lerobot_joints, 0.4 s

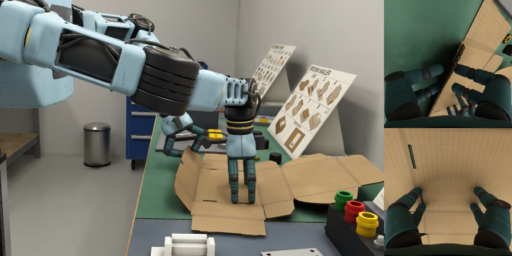R joints 74 18 -90 78 71 -80 -21, 515 -45 17, 9 0 -100, 12 99 1, 93, tips 19 -55 131, 19 55 131, -19 54 132, -19 -54 132. L joints 94 54 -124 132 -142 59 107, 418 154 29, 47 -10 -88, 87 21 44, 15, tips 19 16 110, 19 -15 108, -19 -18 110, -19 14 108. Torso joints 734. Base. Camera 314 -926 357, 9 97 -22, 100 -8 4
{"right_j1.pos": 73.7, "right_j2.pos": 17.9, "right_j3.pos": -90.0, "right_j4.pos": 78.0, "right_j5.pos": 71.2, "right_j6.pos": -79.9, "right_j7.pos": -21.2, "right_grip.pos": 84, "right_thumb_x.pos": 18.6, "right_thumb_y.pos": -54.7, "right_thumb_z.pos": 131.0, "right_index_x.pos": 18.6, "right_index_y.pos": 54.9, "right_index_z.pos": 130.9, "right_middle_x.pos": -18.6, "right_middle_y.pos": 53.9, "right_middle_z.pos": 131.6, "right_ring_x.pos": -18.6, "right_ring_y.pos": -53.9, "right_ring_z.pos": 131.6, "left_j1.pos": 93.7, "left_j2.pos": 53.9, "left_j3.pos": -124.1, "left_j4.pos": 131.9, "left_j5.pos": -141.6, "left_j6.pos": 59.1, "left_j7.pos": 107.0, "left_grip.pos": 13, "left_thumb_x.pos": 18.6, "left_thumb_y.pos": 16.3, "left_thumb_z.pos": 109.5, "left_index_x.pos": 18.6, "left_index_y.pos": -14.5, "left_index_z.pos": 108.3, "left_middle_x.pos": -18.6, "left_middle_y.pos": -18.1, "left_middle_z.pos": 110.2, "left_ring_x.pos": -18.6, "left_ring_y.pos": 14.1, "left_ring_z.pos": 107.9, "t1.pos": 733.9, "forward.pos": 0.0, "left.pos": 0.0, "turn_left.pos": 0.0}

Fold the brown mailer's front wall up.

{"right_j1.pos": 73.3, "right_j2.pos": 15.7, "right_j3.pos": -91.6, "right_j4.pos": 75.7, "right_j5.pos": 69.6, "right_j6.pos": -80.3, "right_j7.pos": -20.3, "right_grip.pos": 70, "right_thumb_x.pos": 18.6, "right_thumb_y.pos": -51.5, "right_thumb_z.pos": 131.9, "right_index_x.pos": 18.6, "right_index_y.pos": 48.0, "right_index_z.pos": 133.5, "right_middle_x.pos": -18.6, "right_middle_y.pos": 54.3, "right_middle_z.pos": 131.5, "right_ring_x.pos": -18.6, "right_ring_y.pos": -54.2, "right_ring_z.pos": 131.5, "left_j1.pos": 89.8, "left_j2.pos": 56.6, "left_j3.pos": -121.8, "left_j4.pos": 132.6, "left_j5.pos": -144.4, "left_j6.pos": 58.6, "left_j7.pos": 123.0, "left_grip.pos": 0, "left_thumb_x.pos": 18.6, "left_thumb_y.pos": 13.2, "left_thumb_z.pos": 107.4, "left_index_x.pos": 18.6, "left_index_y.pos": -11.4, "left_index_z.pos": 106.8, "left_middle_x.pos": -18.6, "left_middle_y.pos": -12.8, "left_middle_z.pos": 106.7, "left_ring_x.pos": -18.6, "left_ring_y.pos": 11.6, "left_ring_z.pos": 106.6, "t1.pos": 732.4, "forward.pos": 0.0, "left.pos": 0.0, "turn_left.pos": 0.0}
